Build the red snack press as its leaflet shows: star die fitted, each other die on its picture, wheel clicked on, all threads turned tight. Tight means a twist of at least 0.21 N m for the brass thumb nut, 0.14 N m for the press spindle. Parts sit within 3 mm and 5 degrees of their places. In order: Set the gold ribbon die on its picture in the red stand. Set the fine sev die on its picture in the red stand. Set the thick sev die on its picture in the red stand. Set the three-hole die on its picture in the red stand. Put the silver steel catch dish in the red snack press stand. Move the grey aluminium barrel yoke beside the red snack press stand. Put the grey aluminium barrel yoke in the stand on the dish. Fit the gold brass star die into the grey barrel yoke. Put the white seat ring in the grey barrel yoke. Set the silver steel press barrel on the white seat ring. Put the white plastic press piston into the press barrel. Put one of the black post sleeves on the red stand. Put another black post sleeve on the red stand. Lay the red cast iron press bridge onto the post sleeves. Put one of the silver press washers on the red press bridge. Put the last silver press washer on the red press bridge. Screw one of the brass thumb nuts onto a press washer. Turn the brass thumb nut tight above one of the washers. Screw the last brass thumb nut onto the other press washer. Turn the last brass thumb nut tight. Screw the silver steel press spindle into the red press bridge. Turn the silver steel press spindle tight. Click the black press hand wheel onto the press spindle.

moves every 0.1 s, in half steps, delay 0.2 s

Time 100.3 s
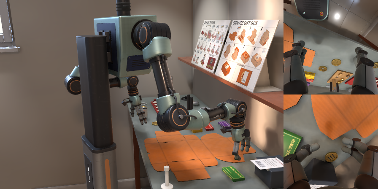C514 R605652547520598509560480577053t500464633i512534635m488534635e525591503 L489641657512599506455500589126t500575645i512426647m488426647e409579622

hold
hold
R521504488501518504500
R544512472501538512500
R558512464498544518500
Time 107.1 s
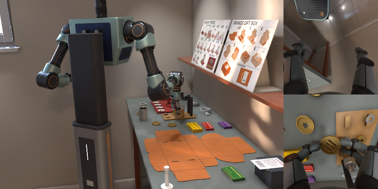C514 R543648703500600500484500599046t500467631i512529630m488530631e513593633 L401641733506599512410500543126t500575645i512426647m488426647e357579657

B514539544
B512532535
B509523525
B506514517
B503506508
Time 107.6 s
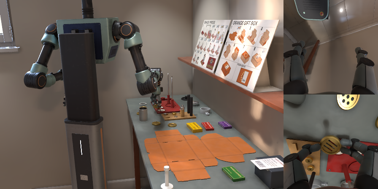C514 R516647737500600500468500595046t500467631i512529630m488530631e501593660 L372641742504599513404501527126t500575645i512426647m488426647e342579660

hold
hold
hold
hold
hold
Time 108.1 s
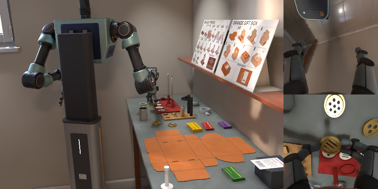C514 R514648740500600500466500594046t500467631i512529630m488530631e500593662 L369641742503599513403500525126t500575645i512426647m488426647e341579660

R513498525500484500500
R532498553500466500500
R547502575500454500500
R549510578499450498500
R540518565500458497500
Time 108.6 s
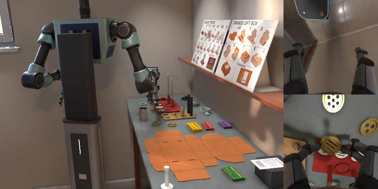C514 R518648748500600500451500587046t500467631i512529630m488530631e502593673 L369641742504599513403500525126t500575645i512426647m488426647e341579660

R523522540502472499500
R511516519502484499500
R503506505
R500500500
hold
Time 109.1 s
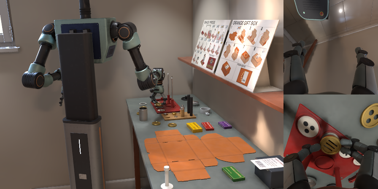C514 R526653761500600500428500569046t500467631i512529630m488530631e503593684 L369641743503599513403500525126t500575645i512426647m488426647e341579660

hold
hold
R499506498
R499512496
R499516496
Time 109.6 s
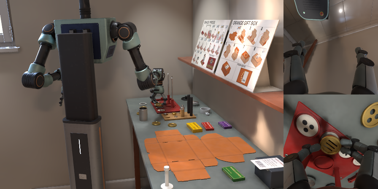C514 R526653761501600500428500570046t500467631i512529630m488530631e503593685 L369641743503599513403500525126t500575645i512426647m488426647e341579660

R499516498t500505498i500497499m500497500
R499508498t500502499i500499500m500499500
Rt500499501i500501500m500501500
Rt500498504i500502501m500502501
Rt500496505i500504503m500503503
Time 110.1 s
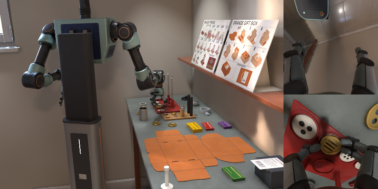C514 R526657760501600500428500570046t500467631i512529630m488531631e502593685 L369641743503599513403500525126t500575645i512426647m488426647e341579660

Rt500496505i500504504m500504504
Rt500496504
Rt500496503
Rt500496502
Rt500496500
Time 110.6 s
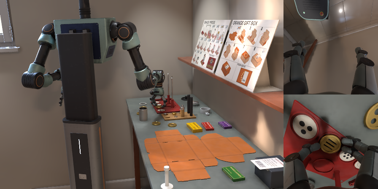C514 R526656761501600500428500570052t500465635i512534634m488536635e502593685 L369641743504599513403500525126t500575645i512426647m488426647e341579660

Rt500497499
Rt500497498
Rt500497499
R500500497t500497500
R500498497t500497501
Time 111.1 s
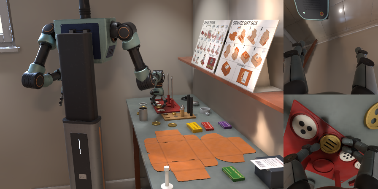C514 R526656761501600500428500570053t500465633i512534634m488536635e502593685 L369641743504599513403500525126t500575645i512426647m488426647e341579660

R500496497
R499494498
R500488500t500501500i500502503m500501502
R500482500t500501501
R499480498i500502502
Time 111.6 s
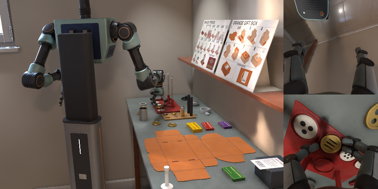C514 R526655760501600500428500570056t500462634i512535635m488536636e503593684 L369641743503599513403500525126t500575645i512426647m488426647e341579660

R497480500t500500502
hold
R500494500t500499501
hold
hold
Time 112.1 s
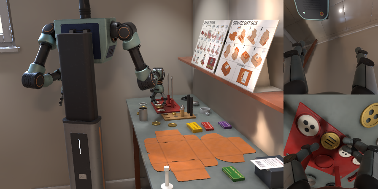C514 R526652761501600500428500570057t500463636i512536637m488537637e503592684 L369641743503599513403500525126t500575645i512426647m488426647e341579660

R498474477498496501500t500502498i500499498m500498498
R498454452498494501500t500503499i500498500m500498500
R499462425500492500500t500501498i500499498m500499498
R497480402498488501500t500502500i500498500m500499500
R496492393497486502500t500504499i500497499m500497499
R498498392497486502500t500500499i500500499m500500499
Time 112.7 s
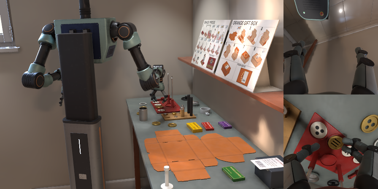C514 R526645751501600500425501567054t500464635i512535636m488535636e508591674 L369641743504599513403500525126t500575645i512426647m488426647e341579660

R499502393497486502500
R497502395498486501500i500502500
R495504394498486501500
R490506395498486501500
R486508395498486501500
